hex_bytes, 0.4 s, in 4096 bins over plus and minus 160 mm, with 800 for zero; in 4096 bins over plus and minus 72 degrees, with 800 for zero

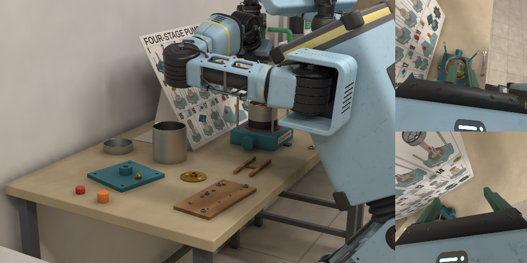R 202 376 2263, 1 100 0, 77 0 64, 101. L 204 385 1893, 33 74 58, 87 0 -50, 18. Base. Camera 638, 0 30 95, 100 0 0

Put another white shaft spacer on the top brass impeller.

80080080080080080013D8157F4970800800800FFF800800800
